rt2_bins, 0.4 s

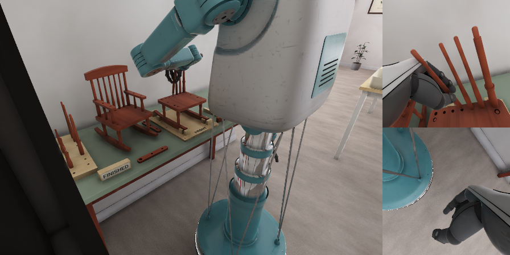R 36 -299 542, -66 -6 -75, 74 7 -67, 24, tips 15 19 124, 16 74 126, 6 43 74. L 527 -18 948, 31 -23 -92, -91 -35 -22, 1, tips 15 -37 124, 24 -51 125, 6 -55 126. Base. Camera -310 647 1260, 63 -60 -49, -69 -73 0

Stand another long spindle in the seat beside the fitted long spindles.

0 128 128 128 128 128 128 190 128 128 128 128 128 128 128 128 128 125 128 124 129 128 128 255 127 127 128 128 128 128 128 128 128 128 128 128
